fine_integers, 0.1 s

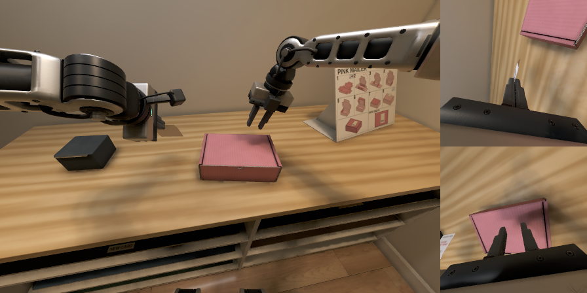R 544 -116 147, 10 26 -96, -3 -96 -26, 30. L 469 164 189, 71 2 -71, -71 -2 -71, 0. Base. Head 0 40. Camera 125 0 402, 76 0 -65, 0 -100 0
54373,-11617,14722,-28745,629,-1420,3015,46890,16409,18885,-17776,17371,-7175,0,0,0,0,6,7012

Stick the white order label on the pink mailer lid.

54367,-11620,14702,-28737,628,-1415,3015,47492,10725,18785,-17645,17547,-7247,0,8,-3,0,3,7010
